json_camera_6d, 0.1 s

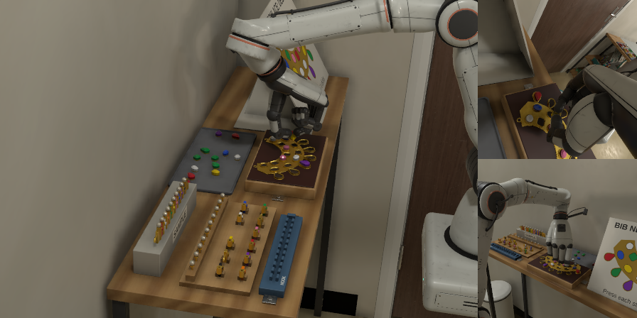R 123 -46 1797, -4 89 46, 90 -17 41, 0, tips 25 52 154, 27 79 157, 9 63 95, -14 59 85, -31 58 77. Base. Camera 1685, 4 -89 -46
{"arm": {"position": [0.123, -0.046, 1.797], "rotation": [-0.439, -0.433, 0.787, 0.897, -0.169, 0.408], "gripper": 0.000, "thumb": [0.025, 0.052, 0.154], "index": [0.027, 0.079, 0.157], "middle": [0.009, 0.063, 0.095], "ring": [-0.014, 0.059, 0.085], "little": [-0.031, 0.058, 0.077]}, "base": [0.000, 0.000, 0.000]}

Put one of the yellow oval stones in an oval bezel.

{"arm": {"position": [0.132, -0.040, 1.809], "rotation": [-0.376, -0.444, 0.814, 0.926, -0.150, 0.346], "gripper": 0.000, "thumb": [0.024, 0.054, 0.153], "index": [0.026, 0.077, 0.156], "middle": [0.009, 0.063, 0.094], "ring": [-0.014, 0.059, 0.084], "little": [-0.030, 0.058, 0.077]}, "base": [0.000, 0.000, 0.000]}
